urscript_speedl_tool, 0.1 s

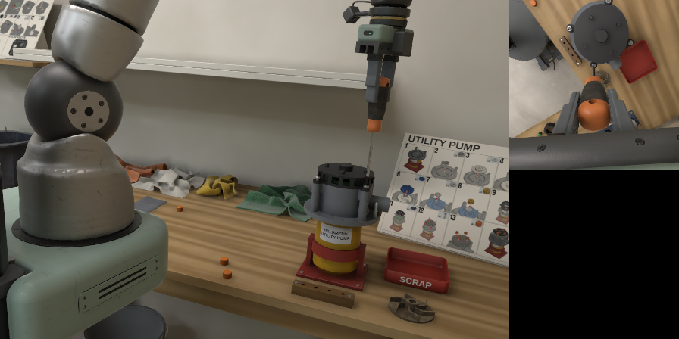R 232 53 806, 0 100 1, 74 -1 67, 31. Base. Camera 448, 2 25 97, 100 -7 0

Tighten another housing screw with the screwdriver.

speedl(in_tool([0.000, -0.001, 0.030, -0.03, -0.09, 0.16]), a=5)
rq_move(205)
set_base([0.000, 0.000, 0.00])
